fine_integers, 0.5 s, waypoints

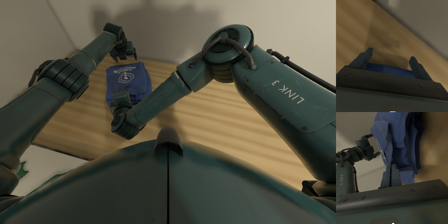R 464 181 96, 89 30 -33, -33 -7 -94, 2. L 757 234 74, 53 10 -84, 19 -98 0, 95. Base. Head 0 54. Camera 102 0 479, 58 0 -81, 0 -100 0
46378,18125,9591,-15964,11941,-8031,205,75706,23422,7391,-29529,-2842,-8578,9498,0,0,0,9,9499

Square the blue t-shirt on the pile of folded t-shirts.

46364,18128,9591,-15952,11960,-8021,4,75713,23422,6173,-29526,-2845,-8584,9498,22,8,5,8,9496
